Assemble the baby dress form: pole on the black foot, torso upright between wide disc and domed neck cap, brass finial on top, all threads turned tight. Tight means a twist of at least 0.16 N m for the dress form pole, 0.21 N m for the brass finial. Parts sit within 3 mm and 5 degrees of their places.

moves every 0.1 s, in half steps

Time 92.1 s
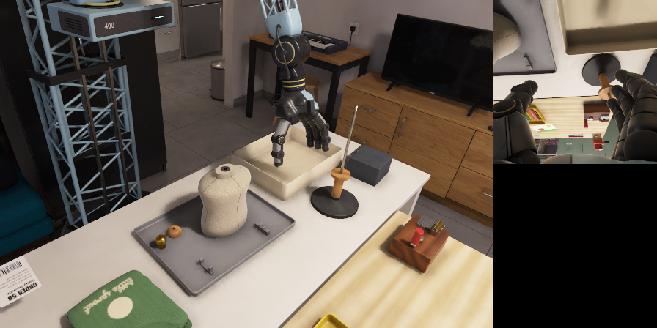C534 R541632469513597481583499556134t500420677i530577678m500577678r470577678e474466517

R420482474528556515500r500501500e510516503
R421484470526558511500e510518497
R423484467523560506500e508514499
R424482465518562503500e509510501
R423480460512564501500
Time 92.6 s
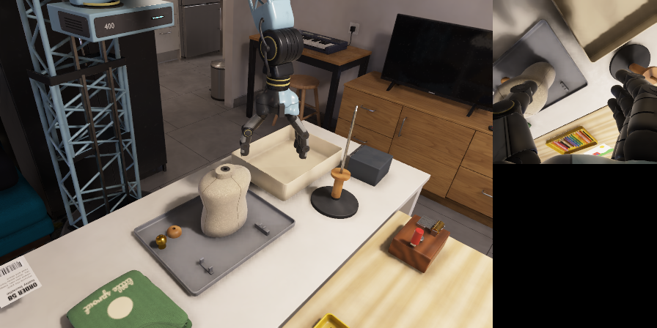C534 R523627463501600496599499512134t500420676i530578678m500578678r470578678e467462509

R424482455507564500500
R423482450503562500500
R422480444502562501500
R422480441500558500500
R422482444500550500500
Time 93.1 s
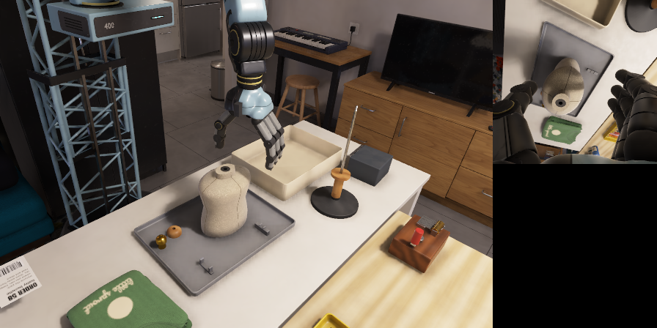C534 R503621449500600500588500452134t500420676i530578678m500578678r470578678e461457505

R432490451500538500500
R445498460502526501500
R465510477502514501500
R484518488
R492516497
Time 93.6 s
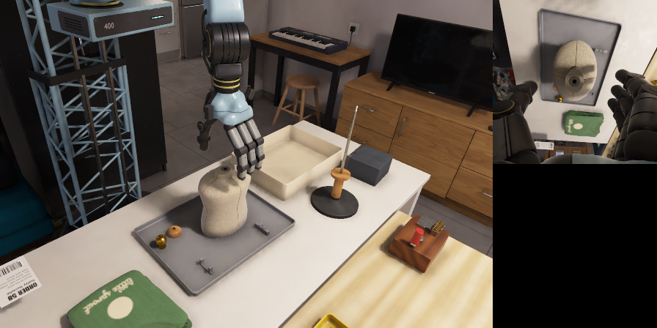C534 R491621441500600500576500435134t500420676i530578678m500578678r470578678e458457500

hold
hold
hold
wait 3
R498504499
hold
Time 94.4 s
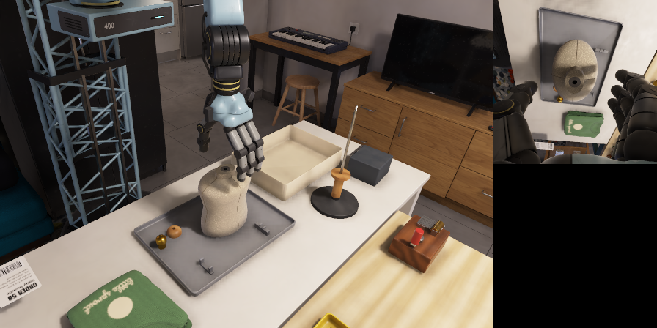C534 R491622441500600500576500435134t500420676i530578678m500578678r470578678e458458499

hold
R496502499
hold
R496508499
R496520499e544528532
R494534498501502498500e547538527
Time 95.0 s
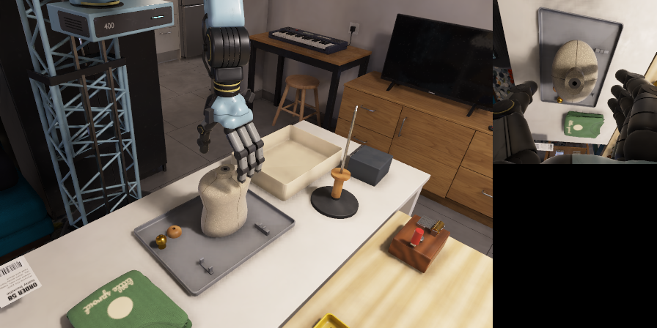C534 R492623441500600500576500435134t500420676i530578678m500578678r470578678e459459499

R494546498e549544521
R494552498500504500500e548548515
R496556499e548550515
R497552498e547548517
R497542498e545542520
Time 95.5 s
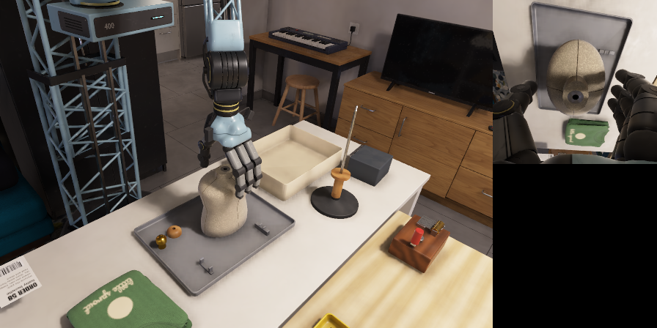C534 R491635441499600500574501433134t500420676i530578678m500578678r470578678e462467494

R495532496e543534526
R494522498e541528532
R496514499e539522535
Re538516540
hold
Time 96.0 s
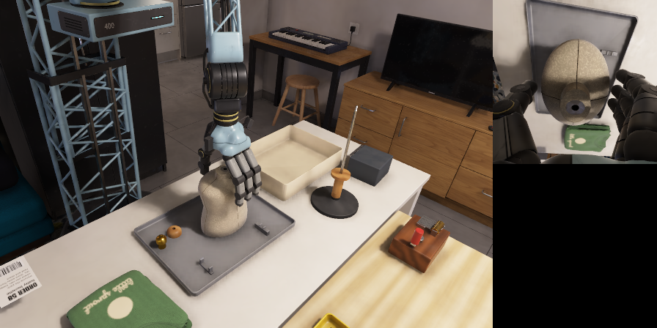C534 R491641441500600500574500433134t500420676i530578678m500578678r470578678e463471492

hold
Rt500503500i500497500m500498500r500497500
Rt500505500i500495500m500496500r500495500
hold
Rt500503500i500495500m500496500r500495500
Rt500502500i500495500m500496500r500495500
Rt500502500i500495500m500496500r500495500
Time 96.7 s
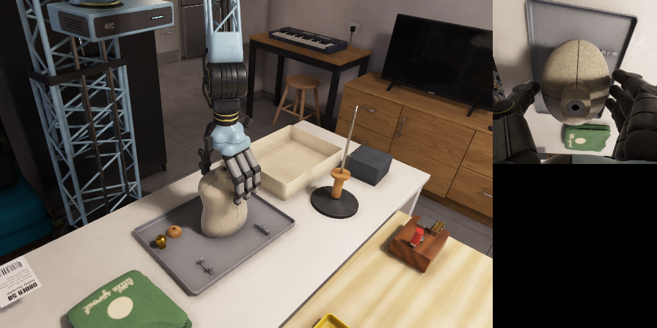C534 R491641441500600500574500433124t500425676i530571678m500572678r470571678e463471492

Rt500502500i500495500m500496500r500495500
Rt500503500i500495500m500496500r500495500
Rt500503500i500495500m500496500r500495500
Rt500504500i500495500m500496500r500495500
Rt500504500i500495500m500496500r500495500
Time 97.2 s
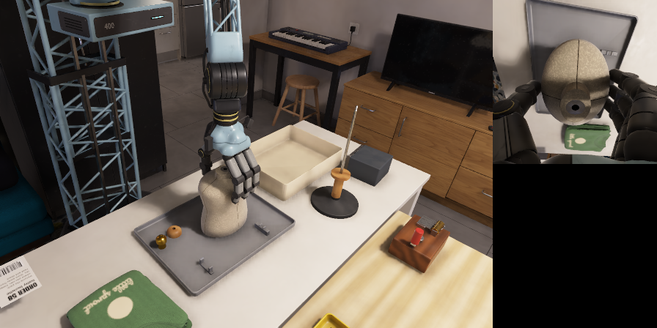C534 R491641441500600500574500433115t500429676i530564678m500567678r470564678e463471492

Rt500504500i500495500m500495500r500495500
Rt500504500i500495500m500501500r500495500
Rt500501500i500499500m500499500r500499500
Rt500507500i500497500m500496500r500497500
Rt500516501i500492501m500491501r500492501
Rt500522500i500489500m500489500r500489500
Ri500489500r500489500
R496498499t500522500i500487500m500487500r500487500
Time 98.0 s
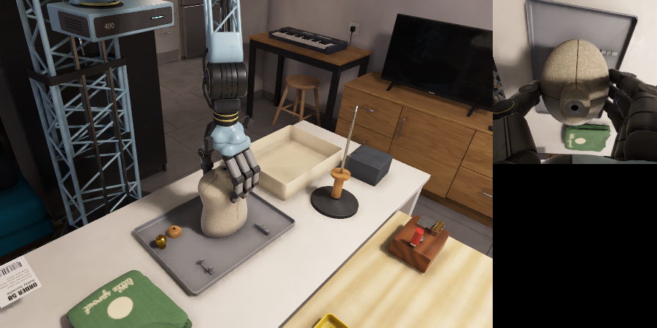C534 R491641441500600500574500433108t500433676i530560678m500564678r470560678e463471492

R496488499
R498474499i500487500r500487500
R503460500
R512446504
R526436509501496498500
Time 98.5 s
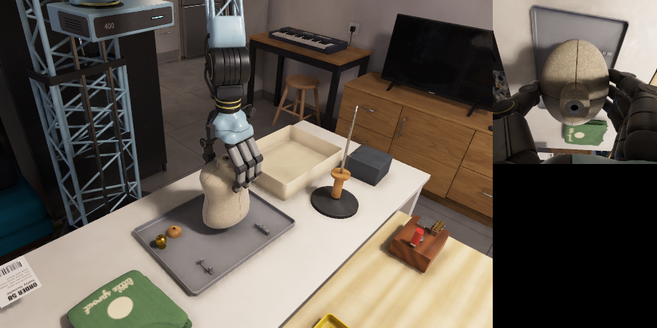C534 R493631442500600500575500433108t500433676i530560678m500564678r470560678e462465496

R544428514501490498500
R559422518500484500500
R569418520500478500500e544484593
R576416525500474500500e540488588
R577418523500472500500e536494577
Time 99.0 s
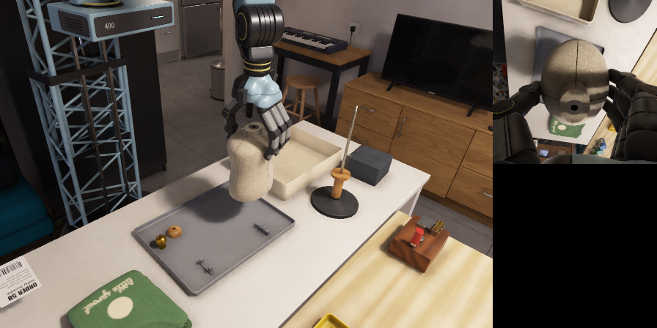C534 R511610448500600500585500448108t500433676i530560678m500564678r470560678e462455509

R575418522500470500500
R575418522500470500500
R575418522500468500500
R576418525502466501500
R575418522501466498500
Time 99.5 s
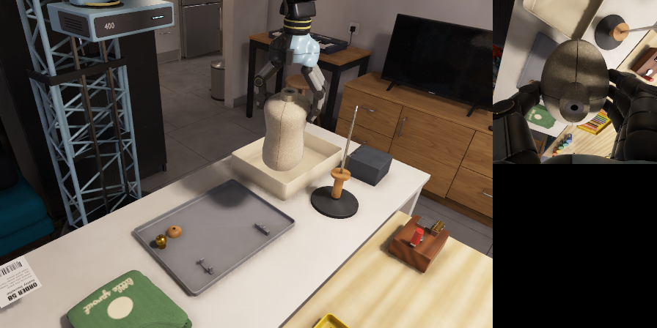C534 R531588454500600500597500474108t500433676i530560678m500564678r470560678e461449519

R575418522501466498500
R574418521500466500500
R575418522500466500500e544532532
R577418523501468498500
R576418525501470498500
